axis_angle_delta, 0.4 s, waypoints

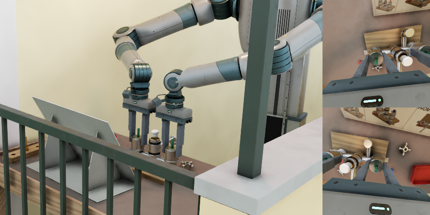R 546 -344 90, 0 0 -100, -18 -98 0, 50. L 577 -182 91, 0 0 -100, -18 -98 0, 50. Base. Camera 2035 572 701, -84 -47 -26, -49 87 4

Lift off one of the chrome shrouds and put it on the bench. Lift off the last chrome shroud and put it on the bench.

right position: 0.1 0.0 2.6; rotation: 0.15 0.17 0.97 0.6; gripper: 3.7
left position: 0.0 0.0 2.5; rotation: -0.89 0.45 0.06 0.3; gripper: 3.7
base: 0.0 0.0 0.0
